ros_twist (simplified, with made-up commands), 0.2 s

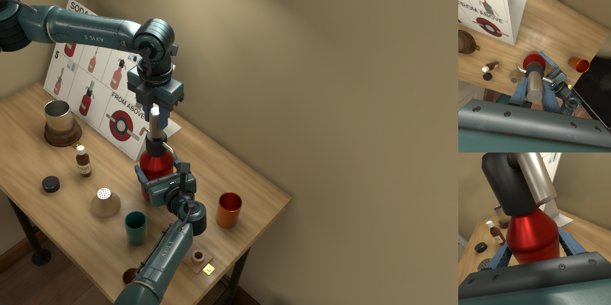R 535 200 948, 1 97 -22, 100 -1 0, 83. L 535 195 1118, 1 0 -100, 48 -88 1, 29. Base. Camera 274 -410 1792, 41 51 -76, 86 -50 13

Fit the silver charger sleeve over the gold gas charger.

right_twist: {linear: {x: 0.000, y: 0.000, z: 0.000}, angular: {x: 0.00, y: 0.00, z: 0.00}}
right_gripper: {position: 0.072}
left_twist: {linear: {x: 0.000, y: -0.001, z: -0.003}, angular: {x: 0.02, y: 0.01, z: -1.72}}
left_gripper: {position: 0.019}
cmd_vel: {linear: {x: 0.000, y: 0.000}, angular: {z: 0.00}}
